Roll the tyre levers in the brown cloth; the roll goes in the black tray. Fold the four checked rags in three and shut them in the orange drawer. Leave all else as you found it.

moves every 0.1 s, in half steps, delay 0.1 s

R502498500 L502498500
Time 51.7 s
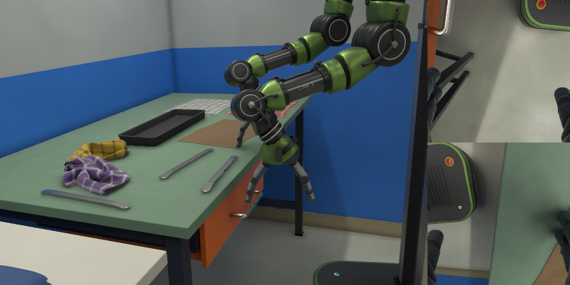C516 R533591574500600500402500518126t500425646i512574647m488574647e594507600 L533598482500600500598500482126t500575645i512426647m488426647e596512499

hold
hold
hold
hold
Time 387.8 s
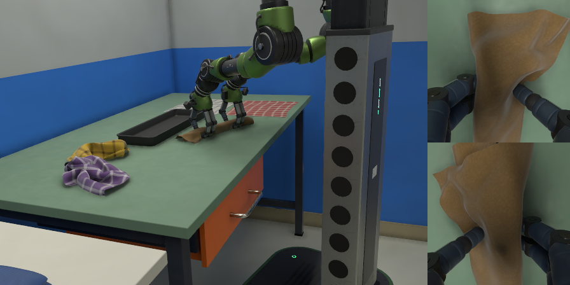C516 R513591640500600500571500430026t500475645i512518646m488518646e609513633 L485591612500600500428500570026t500525645i512483647m488482647e540512529

Rt500508498i500493498
Rt500509498m500493498
Rt500507498i500494498m500494498
Rt500506499i500495499m500495499
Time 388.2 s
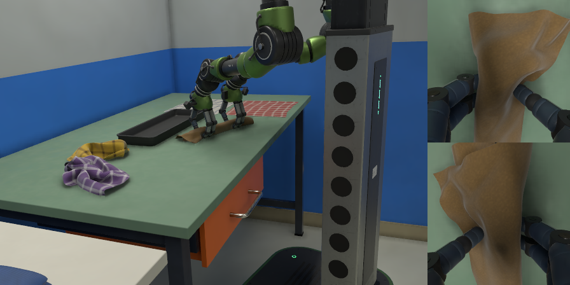C516 R513591640500600500571500430027t500474645i512519647m488519647e609513633 L485591612500600500428500569026t500525645i512483647m488481647e540512529

hold
hold
Ri500494498m500494498
hold
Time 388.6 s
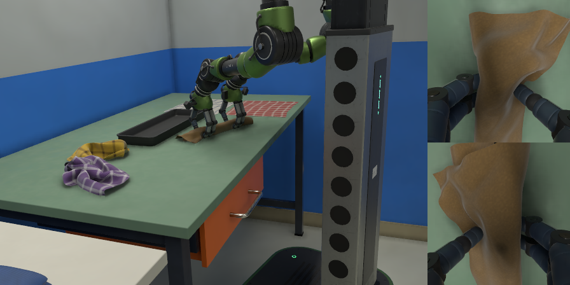C516 R513591640500600500571500430029t500473645i512519647m488519647e609513633 L485590612500600500428500569028t500526645i512482647m488481647e540512529

hold
R503504500
R503502500 L500500500
L500498500
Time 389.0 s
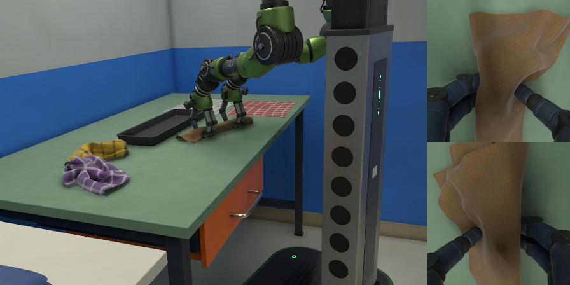C516 R513591640500600500571500430030t500472646i512520647m488520647e609513633 L485590612500600500428500569029t500527645i512482647m488480647e540512529

R503500500
R502498499 L500496500
L502496499
R503498498 L502496499
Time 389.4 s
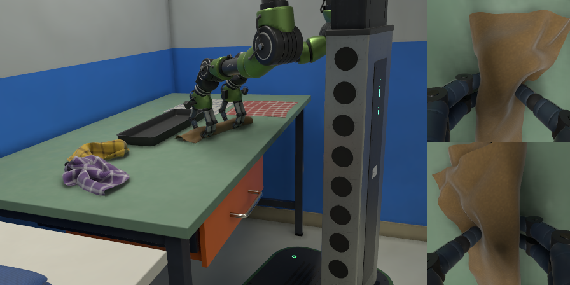C516 R513590640500600500571500430031t500472646i512520647m488520647e609513633 L485590612500600500428500569029t500527645i512481647m488480647e540512528

R504496499 L502496499
Rt500510498i500492498m500493498 L502494499
R503496500t500510497m500493498
Rt500511497i500492498m500493498 L502496499
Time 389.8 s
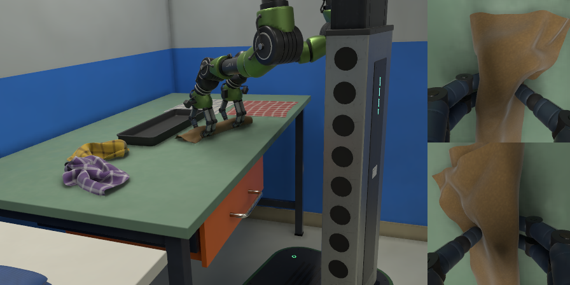C516 R513590640500600500571500430029t500472646i512519647m488518646e609513633 L485589612500600500428500569029t500527645i512481647m488479647e540512528

Rt500511497i500491497m500492498
Rt500510497
R502500499t500510497i500491497m500493498 Li500504499
Rt500511497i500491497m500492497 L500498500
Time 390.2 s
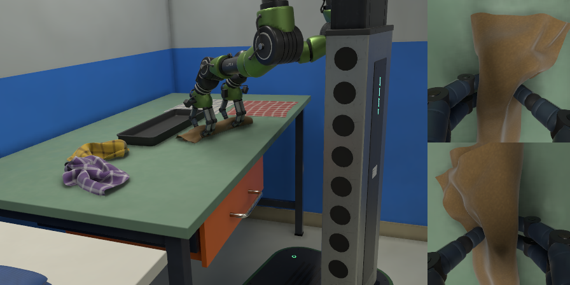C516 R513589640500600500571500430024t500476645i512517647m488516646e609513633 L485589612500600500428500569025t500524645i512483646m488481647e540512528

Rt500511497i500490497m500491497 Lm500505498
Rt500512497
Rt500513496i500489496m500490496
Rm500490497
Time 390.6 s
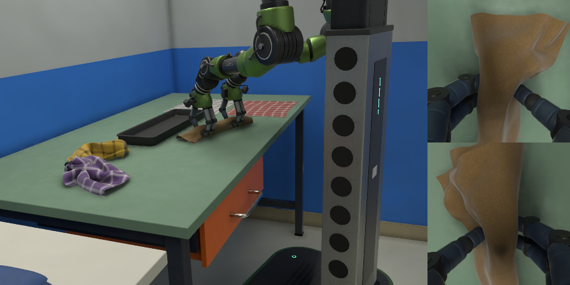C516 R513589640500600500571500430022t500477644i512517646m488516646e609512633 L485589612500600500428500570024t500524645i512484646m488482647e540512528

Rt500511497i500491497m500491497
Rt500508498i500493498m500494498 Lt500496499
Rt500505499i500496499m500496499
Rt500503500i500497499m500497499
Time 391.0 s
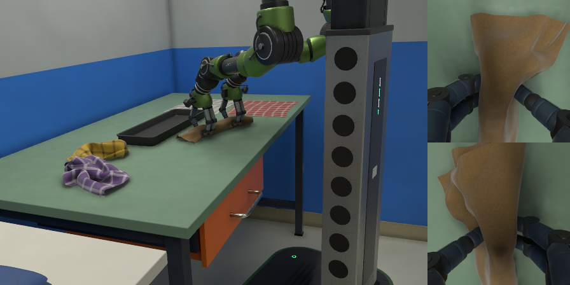C516 R513589640500600500571500430021t500477644i512516646m488516646e609512633 L485589612500600500428500570023t500524645i512484646m488482646e540512528

Rt500504500i500496499
Rt500505499i500495498m500496499 Lm500504499
Rt500507498i500494498m500495498 L502500499
Rt500508498m500494498
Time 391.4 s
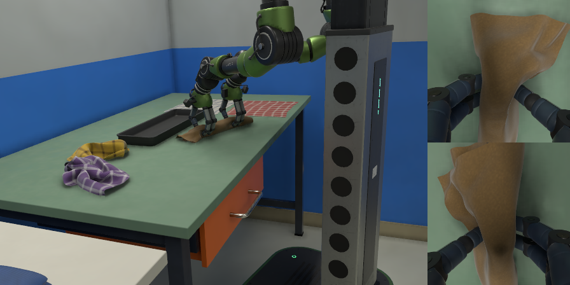C516 R513589640500600500571500430022t500477645i512516646m488516646e609512633 L485589612500600500428500570023t500524645i512484646m488483646e540512528

Rt500508498i500493498
Rt500509498m500493498 Lt500495499i500504499m500504499
Rt500510497i500492497m500492497 Lt500494499m500505499
Ri500491497 Li500505498m500506498
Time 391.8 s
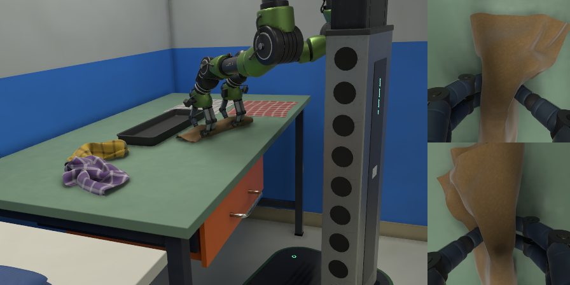C516 R513589640500600500571500430022t500477645i512516646m488516646e609512633 L485589612500600500428500569023t500524645i512484646m488483646e540512528

Rt500511497m500491497 Lt500492498i500506498m500507498
Rt500512496i500490497m500490497 Lt500491498i500507498
Rt500513496 Lt500491497m500508497
Rt500514495i500489496m500489496 Lt500490497i500508497m500509497
